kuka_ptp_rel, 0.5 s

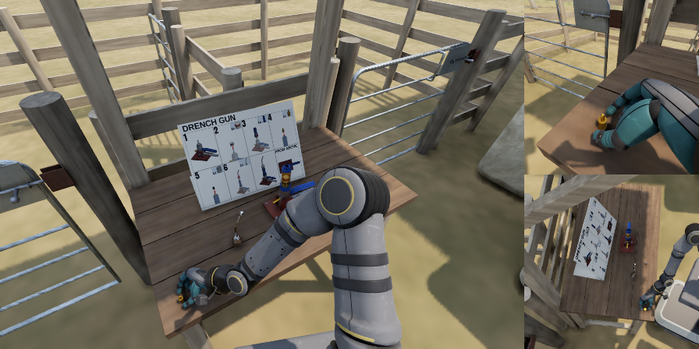R joints 15 47 46 134 -23 -26 21, 325 309 20, -29 57 -77, 89 45 0, 17, tips 12 19 104, 13 60 105, 5 37 63. Torso joints 593. Base. Camera 22 147 710, 72 -11 -68, -15 -99 0

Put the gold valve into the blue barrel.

PTP_REL {A1 -0.44, A2 0.22, A3 -0.26, A4 -0.10, A5 0.26, A6 -0.27, A7 -0.20}
GRIP(13.3)
SET_thumb({thumb_x -0.1, thumb_y 5.1, thumb_z 0.0})
SET_index({index_x 0.0, index_y -3.0, index_z 0.0})
